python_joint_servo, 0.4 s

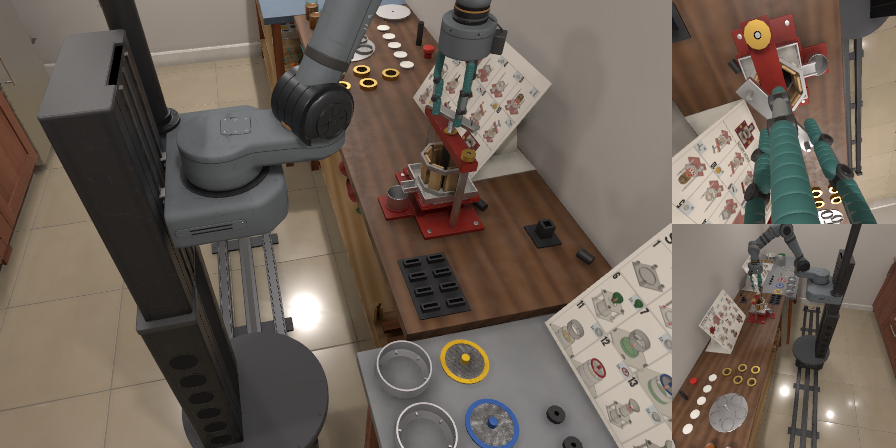R joints 4 -28 23 102 -18 65 69, 540 132 1068, 0 0 -100, -89 -46 0, 52. Torso joints 839. Base. Camera 108 -682 1648, 15 68 -72, 98 -22 -1
arm.servo_j([0.067, -0.484, 0.395, 1.788, -0.307, 1.127, 1.203])
arm.gripper.move(0.052)
torso.move(0.839)
base.move(0.000, 0.000, 0.000)

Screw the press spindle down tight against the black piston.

arm.servo_j([0.068, -0.485, 0.410, 1.803, -0.295, 1.091, 1.221])
